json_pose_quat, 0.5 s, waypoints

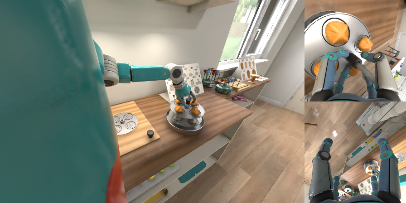R 412 -74 550, 0 0 -100, 0 100 0, 126, tips 0 -73 123, 72 0 123, 0 72 123, -72 0 123. L 550 405 159, 52 -15 -84, 77 50 39, 37, tips 0 26 124, 29 0 123, 0 -25 124, -24 0 124. Base. Head 60 32. Camera 121 78 471, 42 74 -53, 87 -50 0
{"right": {"position": [0.412, -0.074, 0.550], "rotation": [0.001, 0.000, -1.000, 0.000], "gripper": 0.126, "thumb": [0.000, -0.073, 0.123], "index": [0.072, 0.000, 0.123], "middle": [0.000, 0.072, 0.123], "ring": [-0.072, 0.000, 0.123]}, "left": {"position": [0.550, 0.405, 0.159], "rotation": [0.273, 0.494, 0.822, 0.071], "gripper": 0.037, "thumb": [0.000, 0.026, 0.124], "index": [0.029, 0.000, 0.123], "middle": [0.000, -0.025, 0.124], "ring": [-0.024, 0.000, 0.124]}, "base": [0.000, 0.000, 0.000], "head": [1.048, 0.557]}

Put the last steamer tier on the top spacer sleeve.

{"right": {"position": [0.413, -0.073, 0.550]}, "left": {"position": [0.530, 0.411, 0.187], "rotation": [0.270, 0.493, 0.824, 0.071], "gripper": 0.038, "index": [0.025, 0.000, 0.123], "ring": [-0.025, 0.000, 0.124]}, "head": [1.046, 0.558]}
